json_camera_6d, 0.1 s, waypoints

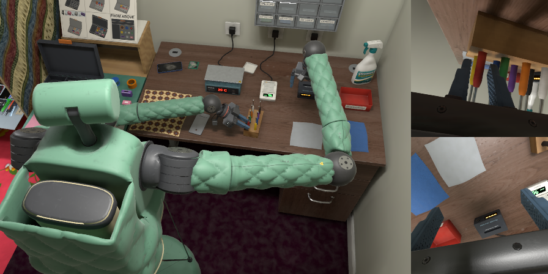R 440 -217 1669, 5 59 81, -92 -29 26, 110. L 202 -60 1812, 83 44 34, 19 -80 57, 24. Base. Camera 1673, -5 -59 -81
{"right": {"position": [0.440, -0.217, 1.669], "rotation": [-0.390, 0.756, -0.526, -0.920, -0.291, 0.263], "gripper": 0.110}, "left": {"position": [0.202, -0.060, 1.812], "rotation": [-0.522, 0.412, 0.747, 0.188, -0.799, 0.571], "gripper": 0.024}, "base": [0.000, 0.000, 0.000]}

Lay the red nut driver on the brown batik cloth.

{"right": {"position": [0.441, -0.217, 1.670], "rotation": [-0.382, 0.759, -0.527, -0.923, -0.284, 0.260], "gripper": 0.110}, "left": {"position": [0.202, -0.060, 1.812], "rotation": [-0.521, 0.412, 0.747, 0.188, -0.799, 0.571], "gripper": 0.000}, "base": [0.000, 0.000, 0.000]}
